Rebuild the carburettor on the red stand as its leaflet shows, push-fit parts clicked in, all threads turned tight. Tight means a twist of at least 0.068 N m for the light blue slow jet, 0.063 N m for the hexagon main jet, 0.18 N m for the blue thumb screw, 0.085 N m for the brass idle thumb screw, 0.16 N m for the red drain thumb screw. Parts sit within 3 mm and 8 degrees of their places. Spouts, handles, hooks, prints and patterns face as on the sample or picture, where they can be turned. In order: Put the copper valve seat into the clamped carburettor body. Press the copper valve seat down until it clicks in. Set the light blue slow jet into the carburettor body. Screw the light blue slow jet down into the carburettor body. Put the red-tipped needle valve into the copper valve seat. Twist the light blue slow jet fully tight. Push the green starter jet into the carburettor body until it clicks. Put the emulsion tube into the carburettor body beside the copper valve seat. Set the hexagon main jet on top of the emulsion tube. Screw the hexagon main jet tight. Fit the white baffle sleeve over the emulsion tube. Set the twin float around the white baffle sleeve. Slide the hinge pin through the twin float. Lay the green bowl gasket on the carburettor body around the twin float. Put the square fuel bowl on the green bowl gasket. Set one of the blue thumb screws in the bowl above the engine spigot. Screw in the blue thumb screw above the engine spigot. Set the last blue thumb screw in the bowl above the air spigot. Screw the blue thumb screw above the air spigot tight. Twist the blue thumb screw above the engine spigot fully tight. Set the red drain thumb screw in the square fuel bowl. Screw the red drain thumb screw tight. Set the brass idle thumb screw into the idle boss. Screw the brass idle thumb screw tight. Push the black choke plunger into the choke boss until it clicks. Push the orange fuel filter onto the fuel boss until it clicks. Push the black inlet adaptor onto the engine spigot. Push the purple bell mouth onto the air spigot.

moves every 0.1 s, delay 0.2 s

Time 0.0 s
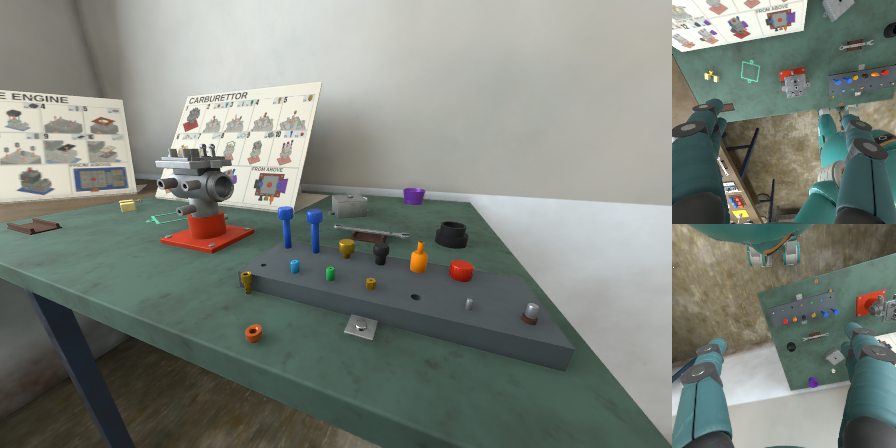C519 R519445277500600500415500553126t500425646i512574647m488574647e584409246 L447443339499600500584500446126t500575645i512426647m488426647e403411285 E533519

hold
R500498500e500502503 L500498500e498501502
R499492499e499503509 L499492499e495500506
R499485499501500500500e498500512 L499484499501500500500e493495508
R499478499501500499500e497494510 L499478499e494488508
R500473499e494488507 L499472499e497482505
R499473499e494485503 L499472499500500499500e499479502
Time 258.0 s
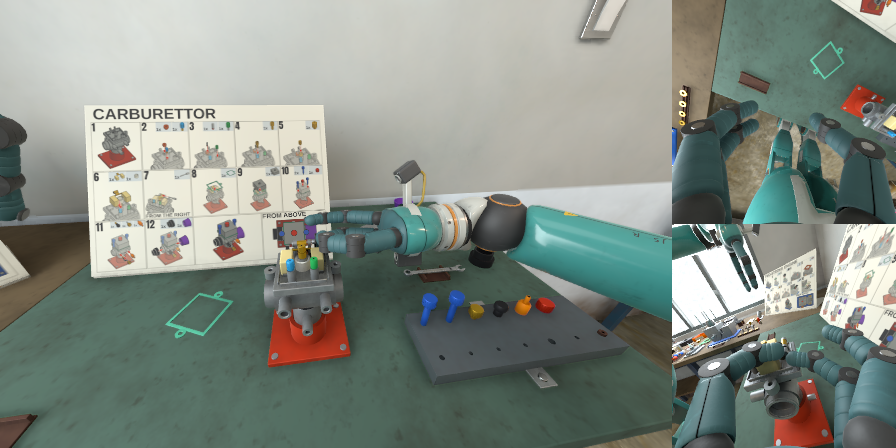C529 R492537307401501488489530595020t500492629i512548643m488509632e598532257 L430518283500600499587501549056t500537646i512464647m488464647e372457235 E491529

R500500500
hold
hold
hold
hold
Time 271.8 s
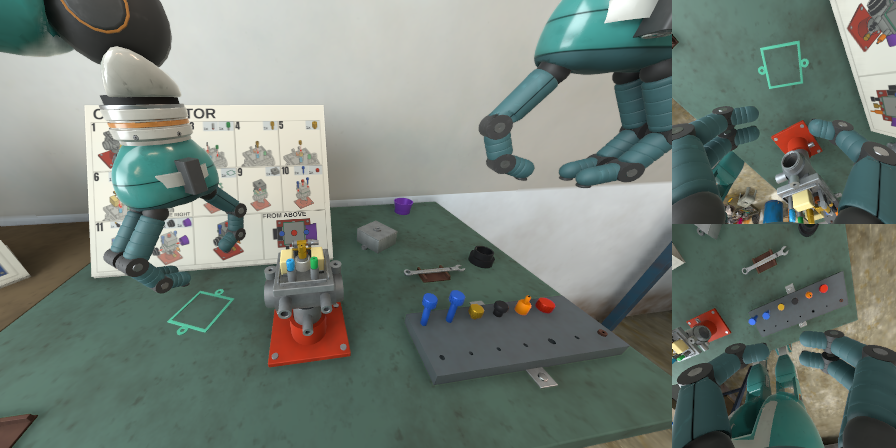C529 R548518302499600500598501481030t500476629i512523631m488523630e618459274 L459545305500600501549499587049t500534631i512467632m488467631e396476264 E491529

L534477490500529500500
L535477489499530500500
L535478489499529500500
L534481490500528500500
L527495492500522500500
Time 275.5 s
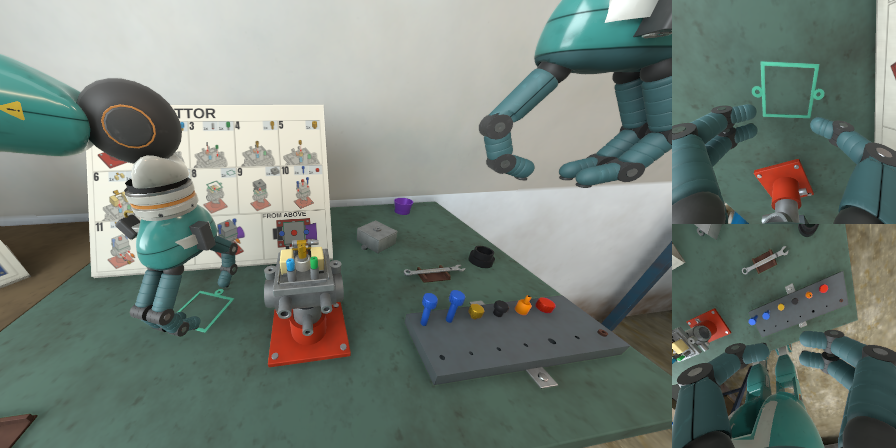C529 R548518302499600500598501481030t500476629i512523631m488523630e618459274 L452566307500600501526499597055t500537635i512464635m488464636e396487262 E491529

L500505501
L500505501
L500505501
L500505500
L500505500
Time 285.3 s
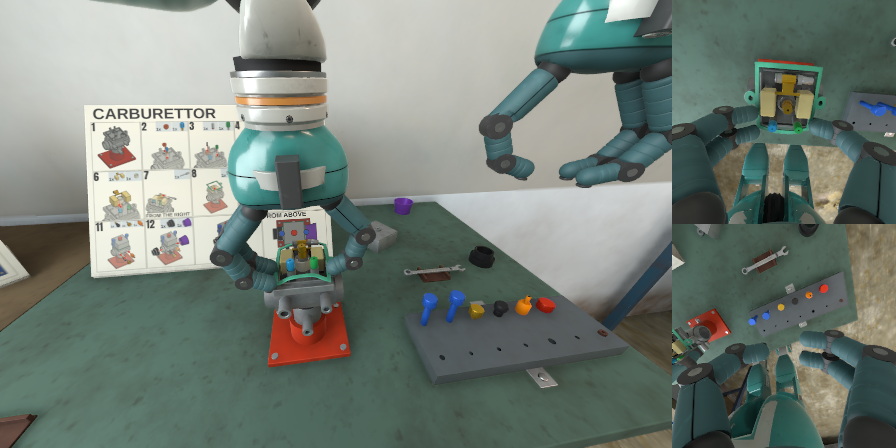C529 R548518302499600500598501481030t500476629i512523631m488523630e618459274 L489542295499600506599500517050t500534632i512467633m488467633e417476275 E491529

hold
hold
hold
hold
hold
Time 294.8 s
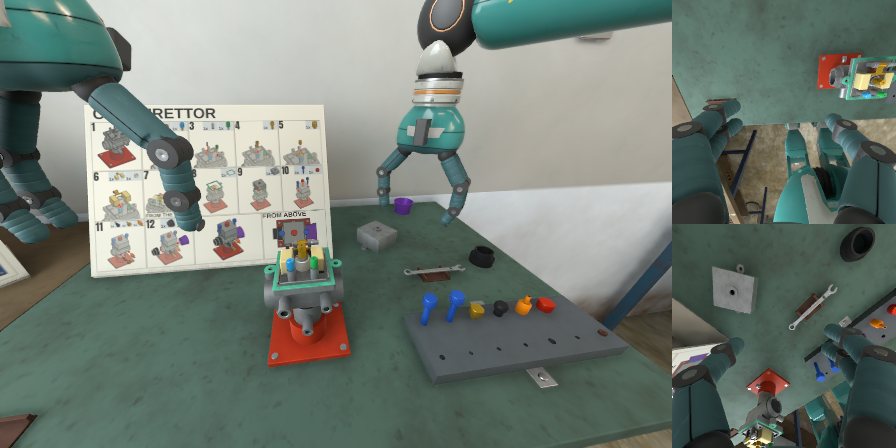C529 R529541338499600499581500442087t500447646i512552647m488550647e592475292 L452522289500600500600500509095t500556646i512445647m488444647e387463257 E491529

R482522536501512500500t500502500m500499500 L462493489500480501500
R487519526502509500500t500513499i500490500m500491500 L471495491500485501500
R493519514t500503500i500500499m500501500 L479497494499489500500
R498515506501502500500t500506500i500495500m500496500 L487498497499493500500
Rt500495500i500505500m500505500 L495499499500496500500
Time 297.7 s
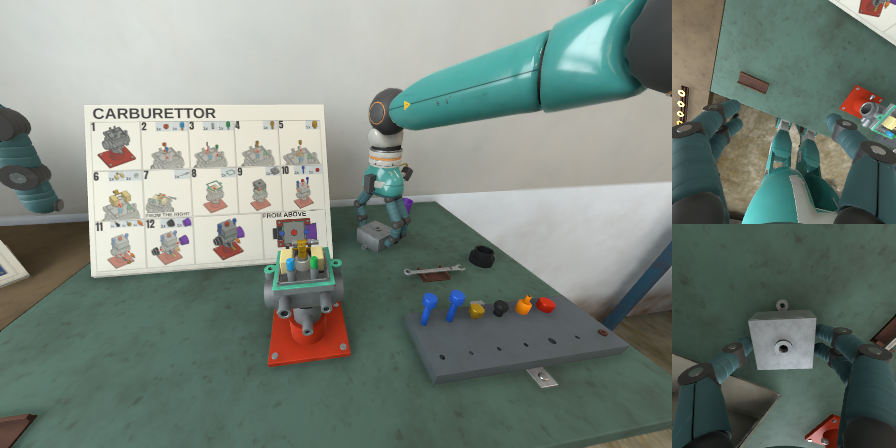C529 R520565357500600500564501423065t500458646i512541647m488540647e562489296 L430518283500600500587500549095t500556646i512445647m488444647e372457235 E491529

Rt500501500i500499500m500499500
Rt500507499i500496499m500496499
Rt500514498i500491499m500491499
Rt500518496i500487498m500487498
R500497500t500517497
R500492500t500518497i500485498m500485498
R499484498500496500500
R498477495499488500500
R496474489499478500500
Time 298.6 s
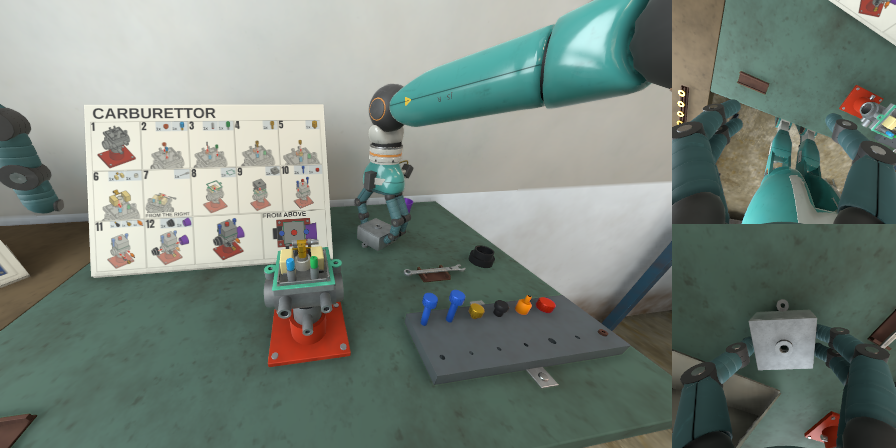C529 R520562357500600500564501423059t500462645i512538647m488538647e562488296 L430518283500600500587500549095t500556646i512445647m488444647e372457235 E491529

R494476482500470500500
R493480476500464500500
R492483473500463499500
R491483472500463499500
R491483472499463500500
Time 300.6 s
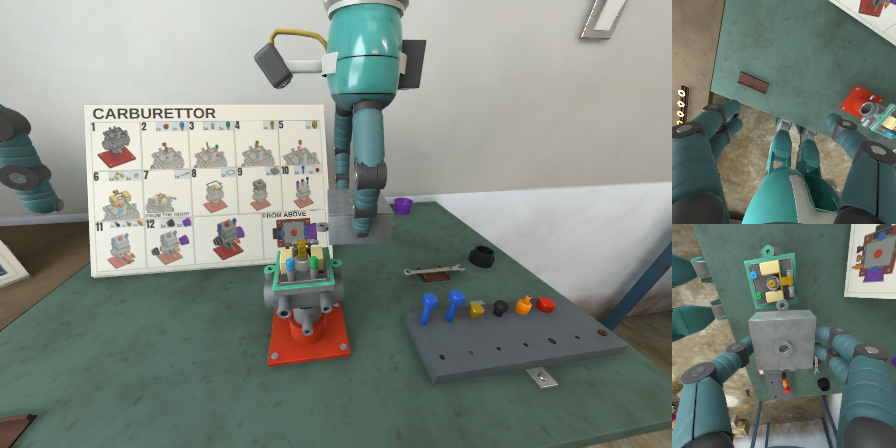C529 R503524303500600500490500599059t500461645i512538647m488538647e579468297 L430518283500600500587500549095t500556646i512445647m488444647e372457235 E491529

R494503499500500500500e494498501
hold
hold
R500499501
hold
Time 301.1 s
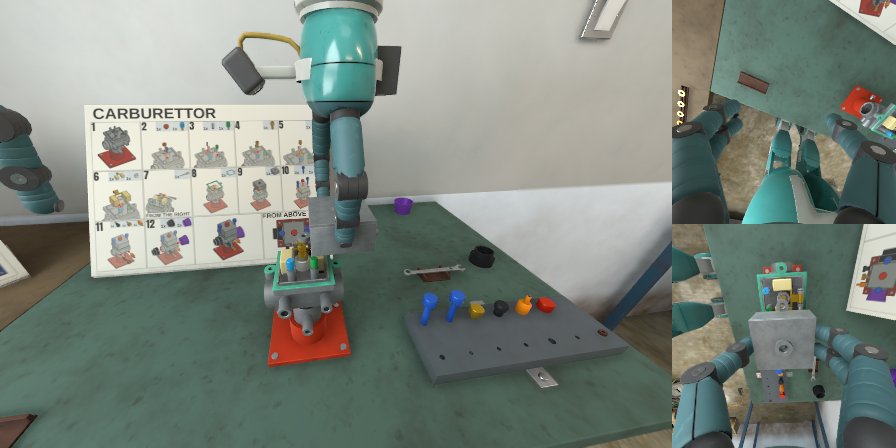C529 R499526301500600500485500599059t500461645i512538647m488538647e574467298 L430518283500600500587500549095t500556646i512445647m488444647e372457235 E491529

hold
hold
R493499499
R487499498
R484499498
R484498498500499500500
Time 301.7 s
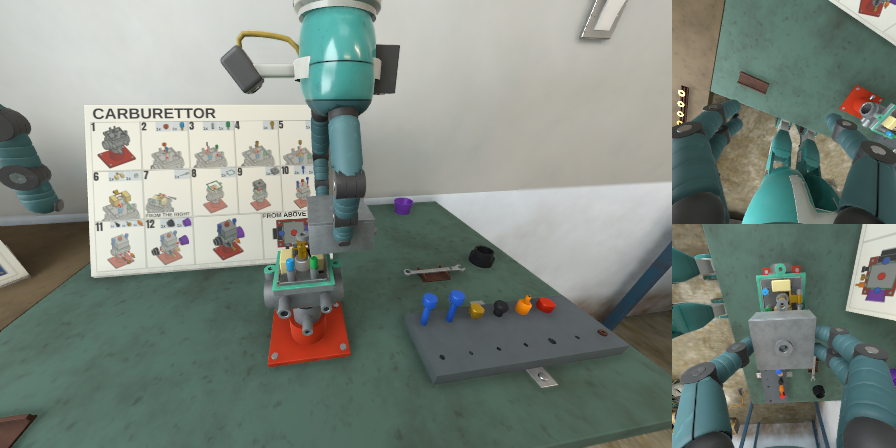C529 R498526301500600500485500599059t500461645i512538647m488538647e573467298 L430518283500600500587500549095t500556646i512445647m488444647e372457235 E491529

R484498498
R486499499
R491502499
R497504500
hold
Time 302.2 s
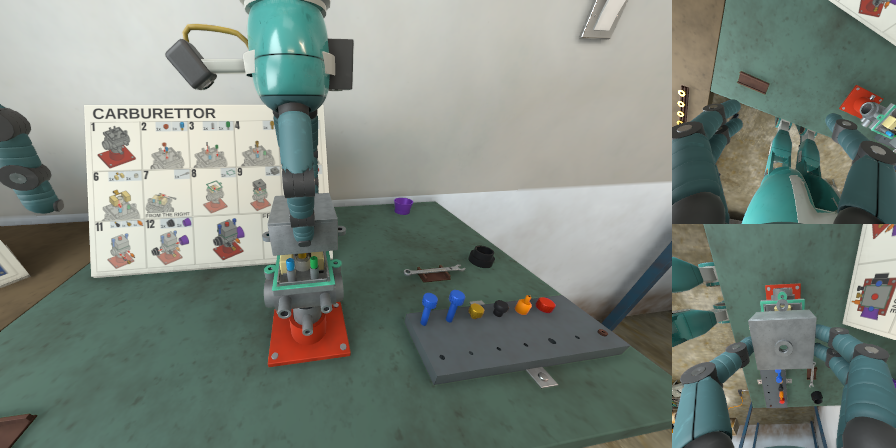C529 R489525300500600500484500599059t500461645i512538647m488538647e564468299 L430518283500600500587500549095t500556646i512445647m488444647e372457235 E491529

R500501500
hold
hold
R500501500
R501503500
R501505500
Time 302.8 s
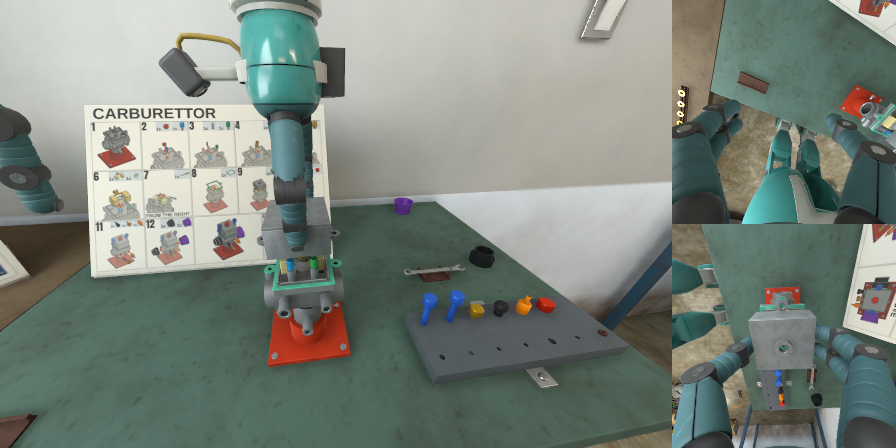C529 R488526300500600500484500599059t500461645i512538647m488538647e564468299 L430518283500600500587500549095t500556646i512445647m488444647e372457235 E491529

R500505500
R500505500
R500505500
R500505500
R500505500
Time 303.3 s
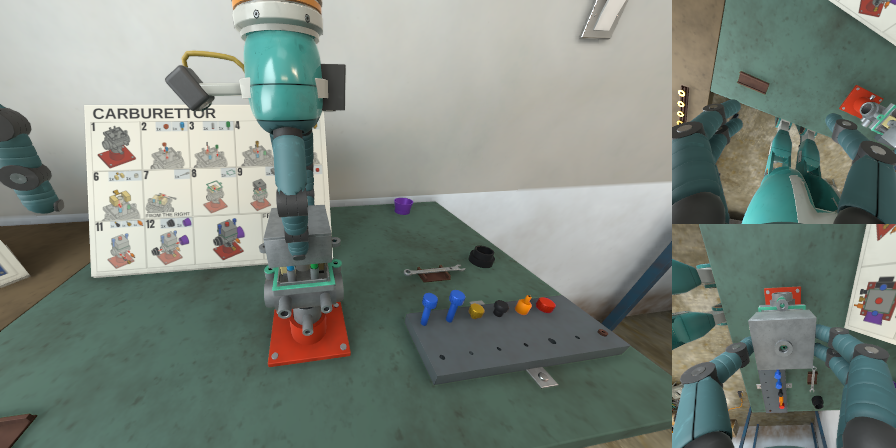C529 R489529300500600500484500599059t500461645i512538647m488538647e564469299 L430518283500600500587500549095t500556646i512445647m488444647e372457235 E491529

R500505500
R500505500
R500505500
R500504500
R500504500
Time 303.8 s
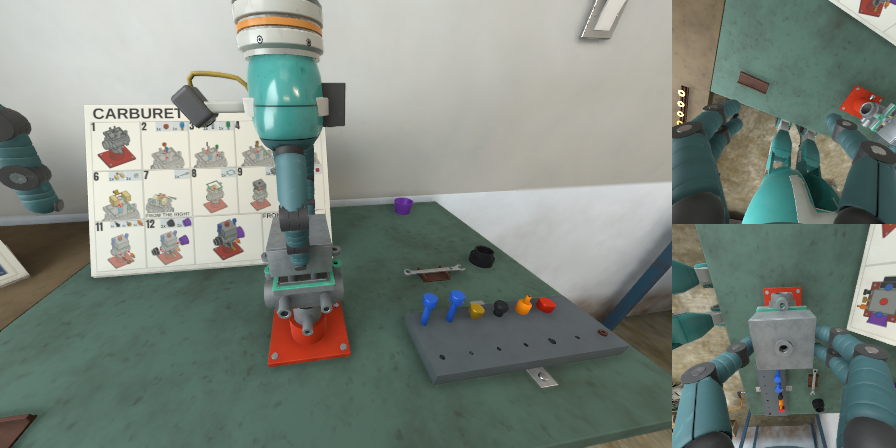C529 R489532300500600500484500599059t500461645i512538647m488538647e564471298 L430518283500600500587500549095t500556646i512445647m488444647e372457235 E491529

R500504500
R500503500
R500503500
R500503500
R500504500
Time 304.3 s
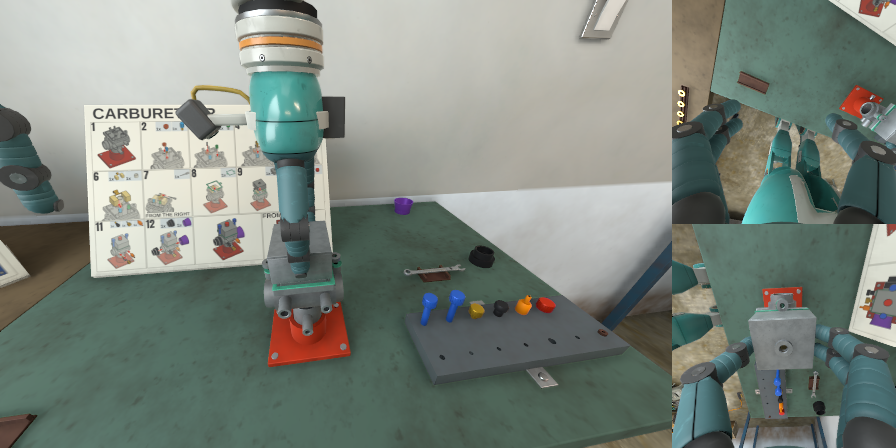C529 R489534300500600500484500599059t500461645i512538647m488538647e564472298 L430518283500600500587500549095t500556646i512445647m488444647e372457235 E491529

R500503500
hold
R500500500
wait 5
Rt500510499i500492499m500492499
Rt500501500i500499500m500499500
Rt500499500i500501500m500501500
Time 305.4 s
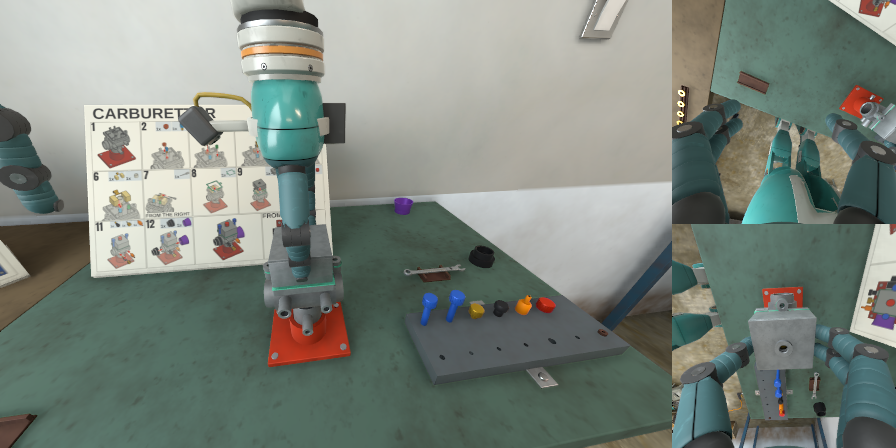C529 R489535300500600499484501599063t500459646i512539647m488539647e564473298 L430518283500600500587500549095t500556646i512445647m488444647e372457235 E491529

Rt500498500i500503500m500503500
Rt500497500i500504500m500504500
Rt500493500i500507500m500507500
Rt500493500
Rt500495500
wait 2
R500498500
R500495500
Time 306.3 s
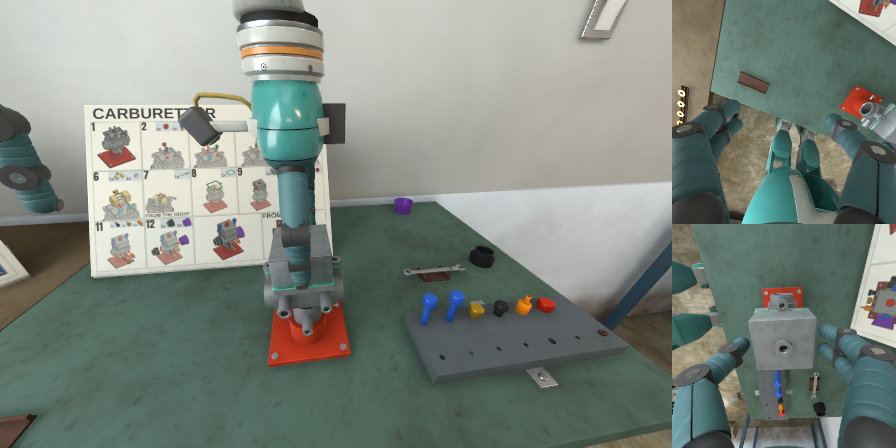C529 R489535300500600500484500599076t500452646i512546647m488546647e564473298 L430518283500600500587500549095t500556646i512445647m488444647e372457235 E491529

R500489500
R500484500
R500484500
R500492500
R500498500
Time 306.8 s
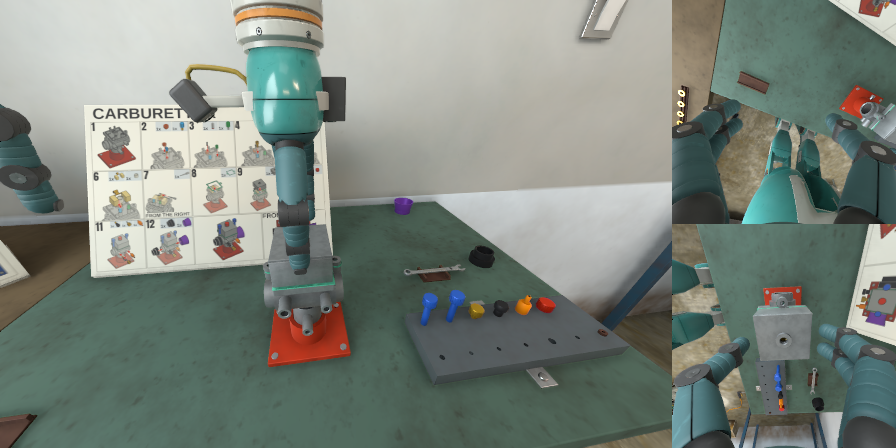C529 R489530300500600500484500599077t500452646i512546647m488546647e564471299 L430518283500600500587500549095t500556646i512445647m488444647e372457235 E491529

hold
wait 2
R515494500t500508500i500493500m500493500
R531490499t500512500i500488500m500488500
R542497499t500512500i500488500m500488500
R546508499t500511500i500488500m500488500
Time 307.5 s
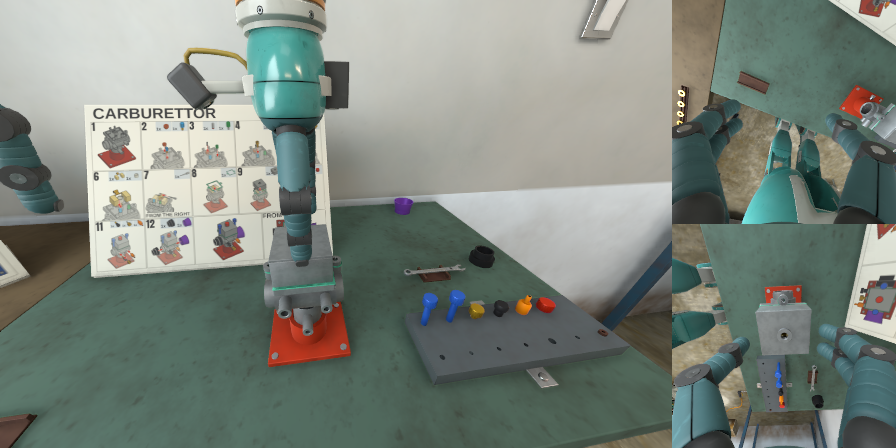C529 R491528300500600500484500599075t500453646i512545647m488545647e566469298 L429518283500600500587500549095t500556646i512445647m488444647e372457235 E491529

R546514499500500500500t500512500i500488500m500488500
R546516498t500512500i500488500m500488500
R544519498t500505499i500496499m500496499
R539523499t500515495i500488497m500488497
R526528500t500504499i500497499m500497499
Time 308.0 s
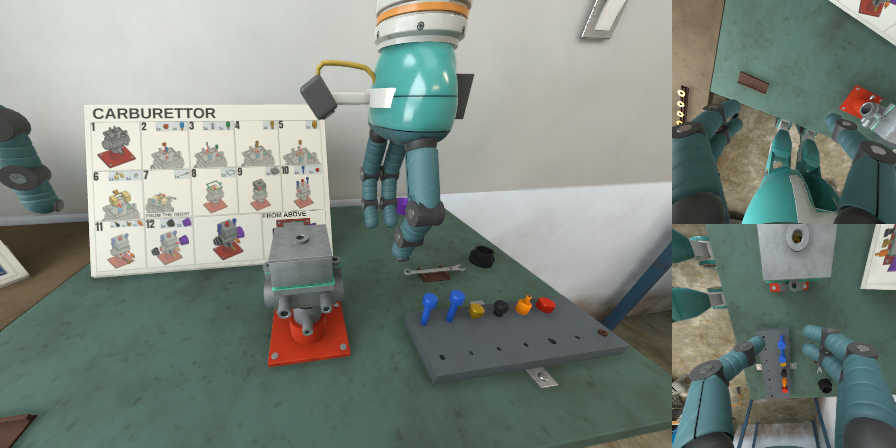C529 R515531300500600500484500599038t500472646i512527647m488527647e590470293 L430518283500600500587500549095t500556646i512445647m488444647e372457235 E491529

R514531500t500513497i500490498m500490498
R506527500t500496502i500502501m500502501
R502519500
R500509500i500504502
Rm500502501
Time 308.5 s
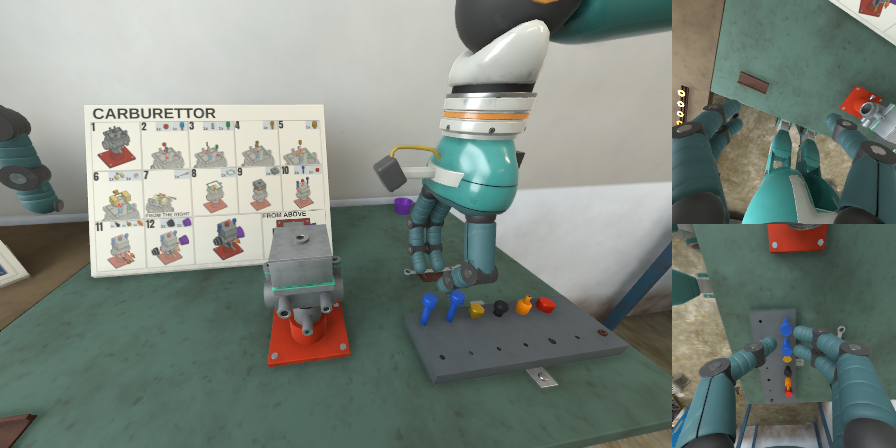C529 R527545300500600500484500599017t500484643i512518645m488518645e601476288 L429518283500600500587500549095t500556646i512445647m488444647e372457235 E491529

hold
hold
hold
R501508500
R501516501
R501517501
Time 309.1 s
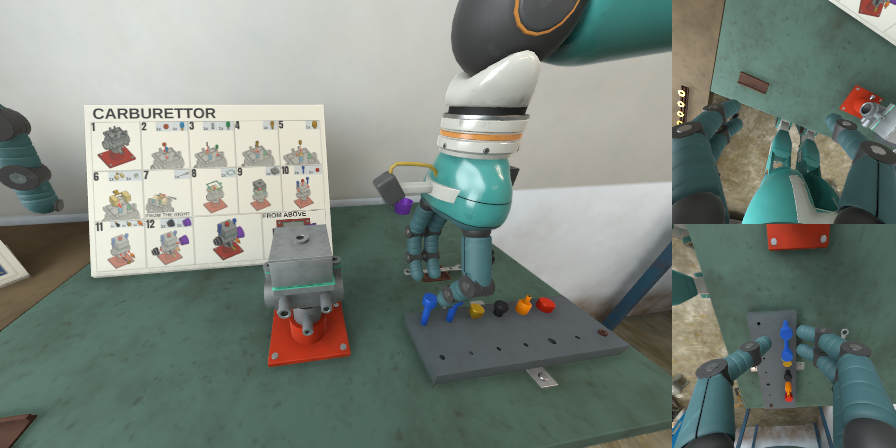C529 R527548300500600500484500599027t500477645i512522647m488522647e601478287 L430518283500600500587500549095t500556646i512445647m488444647e372457235 E491529

R501513500
R501509500
R500506500
R500503500
hold
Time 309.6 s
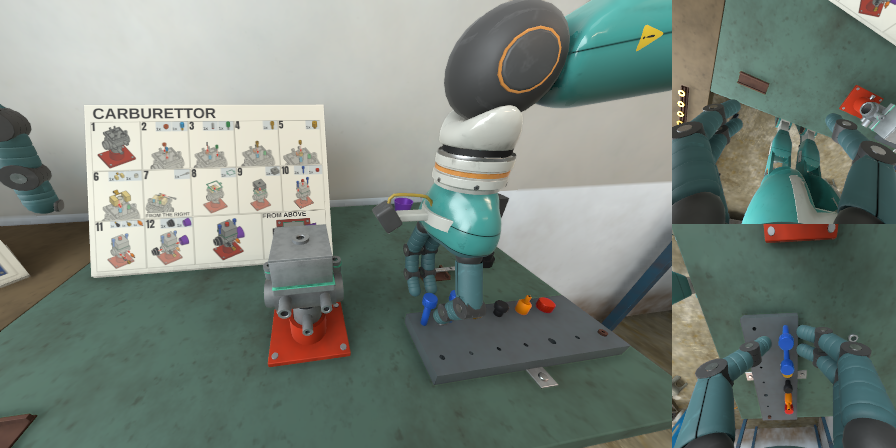C529 R528555300500600500484500599027t500477645i512522647m488522647e601481287 L430518283500600500587500549095t500556646i512445647m488444647e372457235 E491529

hold
Rt500503501i500495500m500496500
Rt500504501m500495500
Rt500504500i500495500m500495500
Rt500506500i500494500m500495500
Rt500506500i500495500m500495500
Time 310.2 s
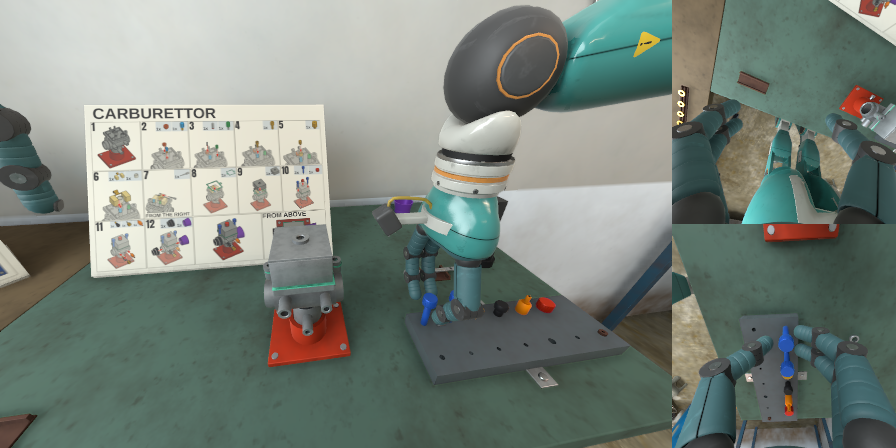C529 R528556300500600500484500599021t500480646i512518647m488519647e601482287 L430518283500600500587500549095t500556646i512445647m488444647e372457235 E491529

Ri500494500m500495500
Rt500506500i500494500m500495500
Rt500506500i500494500m500495500
Rt500501500i500500499m500495500
Rt500504498i500496498m500497499
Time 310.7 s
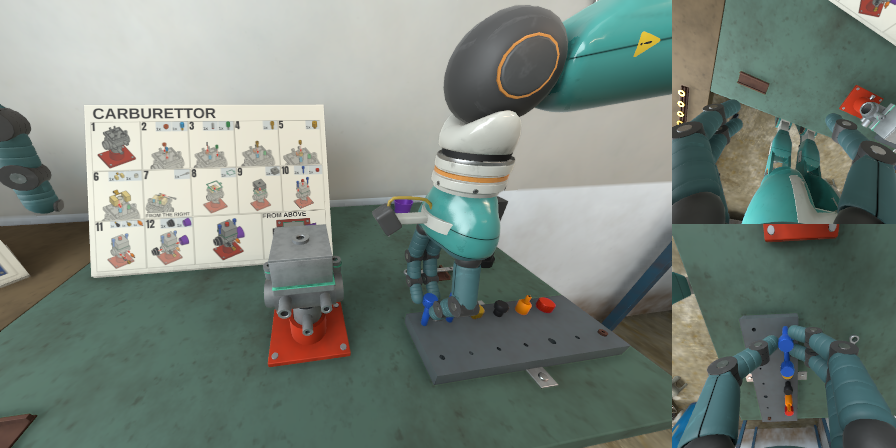C529 R528556300500600500484500599009t500486646i512512647m488512647e601482287 L430518283500600500587500549095t500556646i512445647m488444647e372457235 E491529

Rt500509495i500492496m500494497
Rt500513494i500489496m500492496
Rt500510496i500491497m500494497
R500496500i500492497
R500492500m500494497
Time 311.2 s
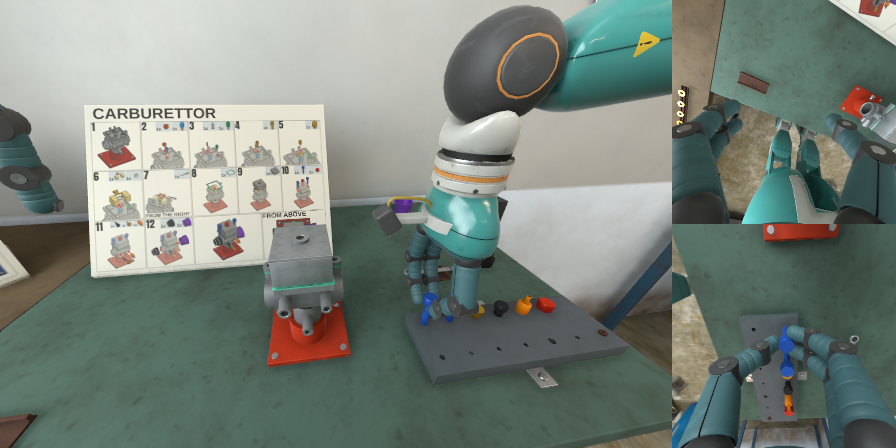C529 R528556300500600500484500599006t500488645i512511647m488511647e601482287 L430518283500600500587500549095t500556646i512445647m488444647e372457235 E491529

R500488500
R500485500
R498475500
R497465500500498500500e499478502
R494455500500495500500
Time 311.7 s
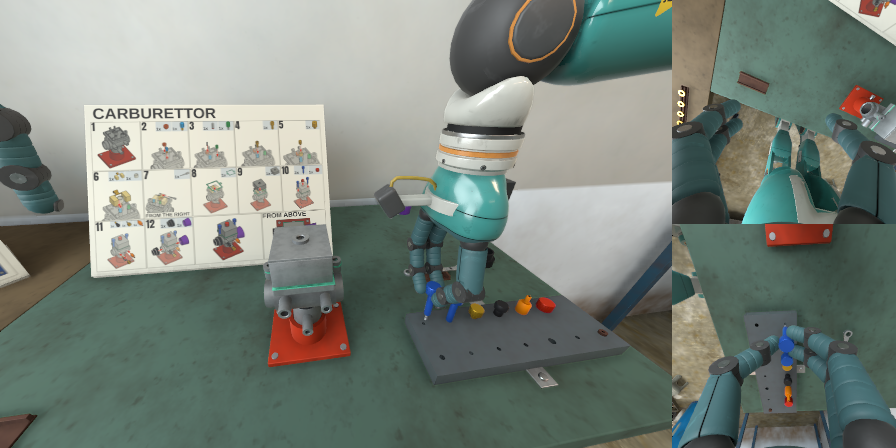C529 R528548300500600500484500599006t500488646i512511647m488511646e601478287 L430518283500600500587500549095t500556646i512445647m488444647e372457235 E491529

R491449500500493500500
R481452499500488500500
R470458500500482500500
R459469500499476499500
R451478499500472499500
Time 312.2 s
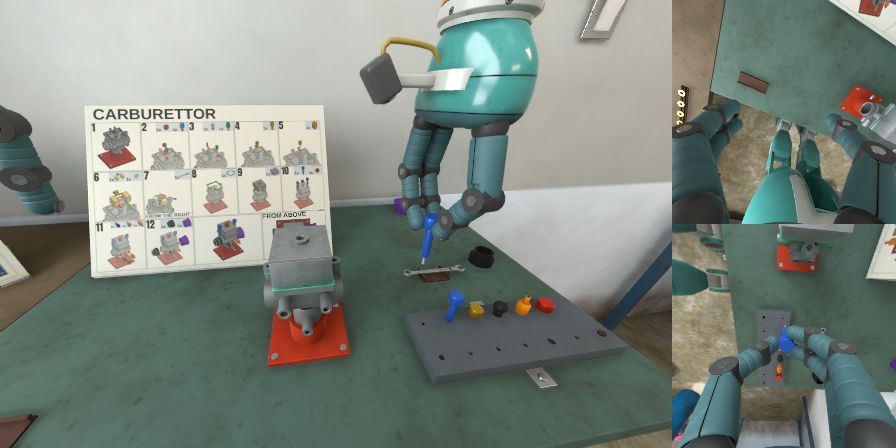C529 R519523300499600501466499594006t500488646i512511647m488511646e594465291 L430518283500600500587500549095t500556646i512445647m488444647e372457235 E491529

R447484499500471500500
R447486499500471501500
R447488499500471500500
R450493499500472500500
R463509500500479500500
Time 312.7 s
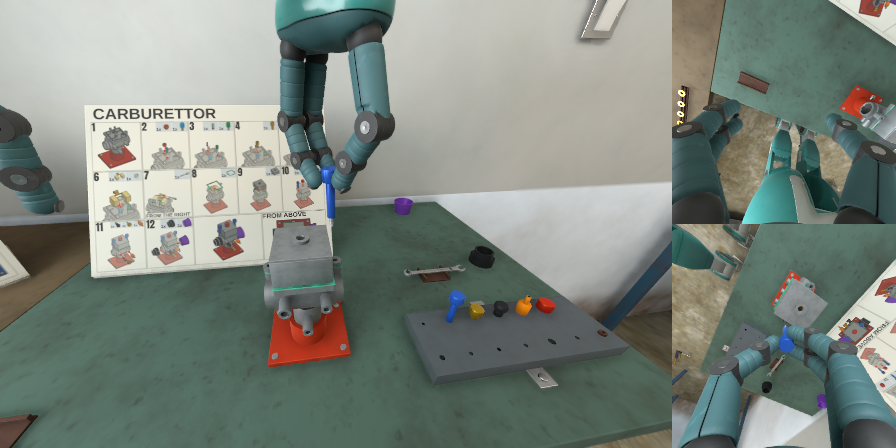C529 R495514299500600500426500567006t500488646i512511647m488511646e573463297 L430518283500600500587500549095t500556646i512445647m488444647e372457235 E491529

R478525500501488501500
R490527500501495501500t500510496i500492497m500493498
R497521500
R500511500
R500504500m500493497
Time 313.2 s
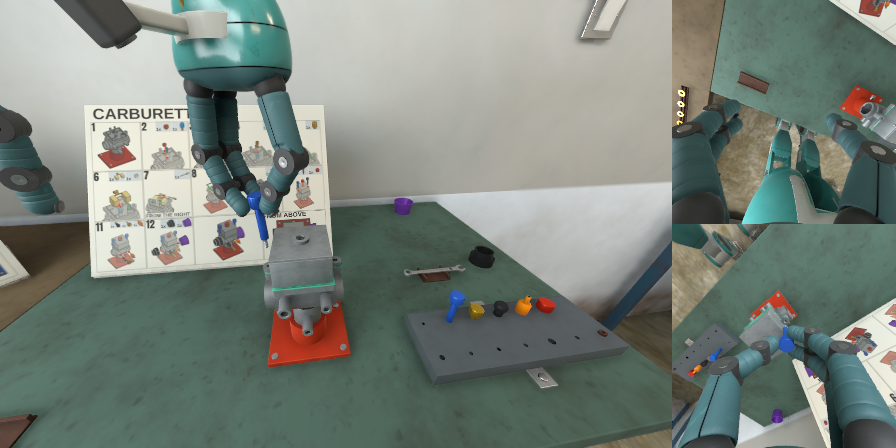C529 R480523298500600500410500545006t500488646i512511647m488511646e555467298 L430518283500600500587500549095t500556646i512445647m488444647e372457235 E491529

R500500500500500500500
hold
hold
hold
R501502500
R501504500
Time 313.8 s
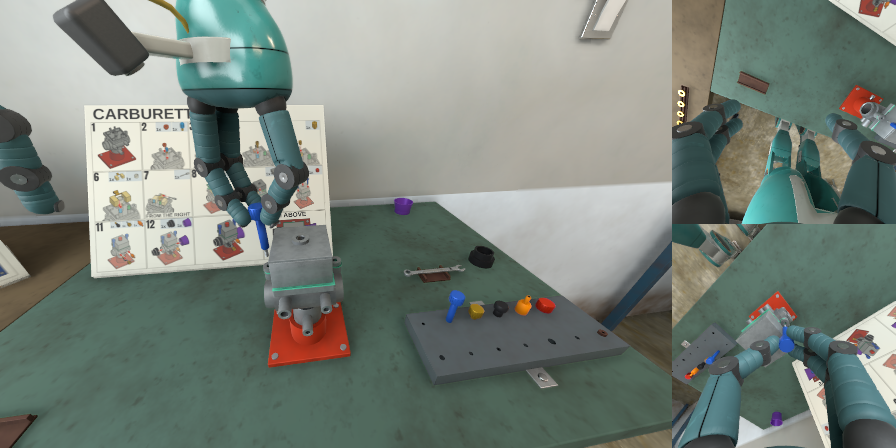C529 R480524298500600500410500545006t500488646i512511647m488511646e555468298 L430518283500600500587500549095t500556646i512445647m488444647e372457235 E491529

R500505500
R500505500
R500504500
R500503500
R500503500
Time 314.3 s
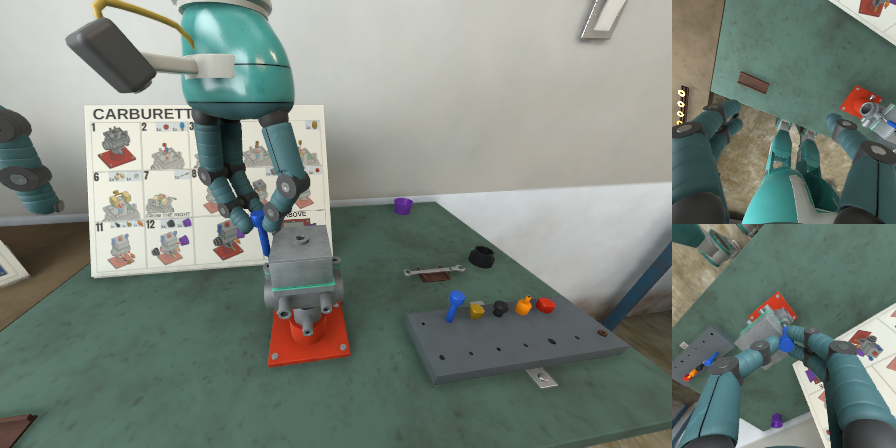C529 R480527298500600500411500545006t500488646i512511647m488511646e556469298 L430518283500600500587500549095t500556646i512445647m488444647e372457235 E491529

R500503500
R500503500
R500503500
R501503500
R501503499
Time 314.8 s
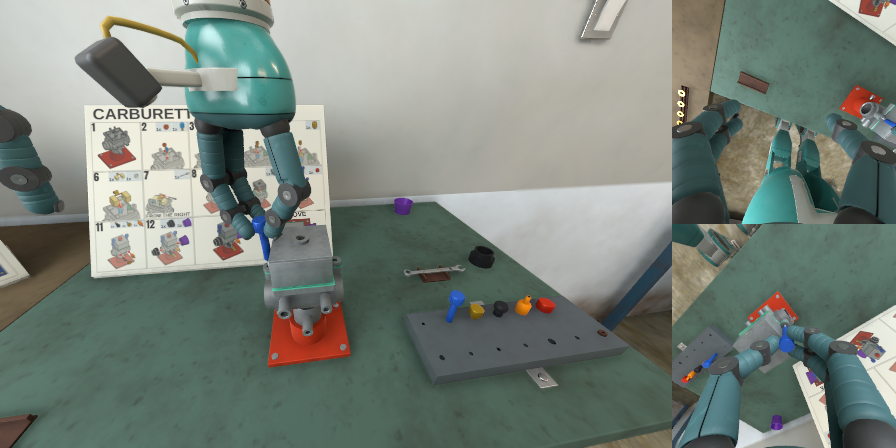C529 R480528298500600500411500545006t500488646i512511647m488511646e556470298 L430518283500600500587500549095t500556646i512445647m488444647e372457235 E491529

R501503499
R500503500
R500503500
R500503500
hold
